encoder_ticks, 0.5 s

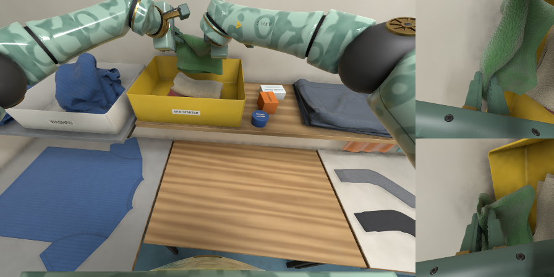R joints 103 5 -99 60 -152 72 143, 709 -40 625, 86 -6 -50, -50 2 -86, 10. L joints 98 22 -88 65 -129 49 -59, 724 96 643, 82 -31 -49, -51 1 -86, 9. Torso joints 539. Base. Head 0 48. Camera 98 0 826, 67 0 -74, 0 -100 0
3216,2110,919,2730,320,2869,3671,10,3161,2303,1051,2788,582,2606,1377,9,539,0,0,2048,2048,2593

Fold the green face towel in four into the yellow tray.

3191,2112,912,2732,288,2851,3703,6,3140,2301,1050,2784,557,2578,1398,6,539,0,0,2048,2048,2593
